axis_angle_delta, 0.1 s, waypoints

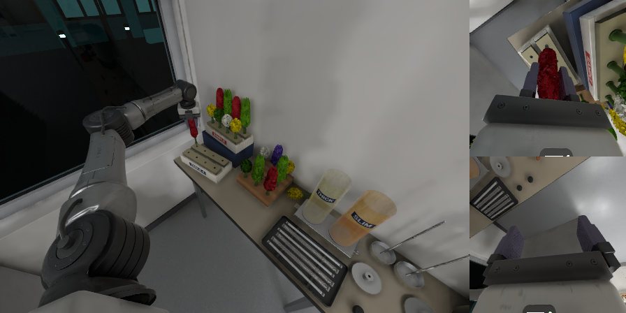R 550 -203 401, 0 0 -100, 0 -100 0, 94. L 295 815 217, 2 8 -100, 96 -27 0, 31. Base. Head 66 45. Camera 194 75 697, 29 64 -71, 91 -41 0

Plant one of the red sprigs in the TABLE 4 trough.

right position: 0.0 -0.1 0.0; rotation: -0.94 0.33 -0.04 0.1
left position: 0.0 -0.1 -1.7; rotation: 0.24 -0.15 0.96 0.5; gripper: 2.5
base: 0.0 -0.1 0.0
head: -0.2 0.0
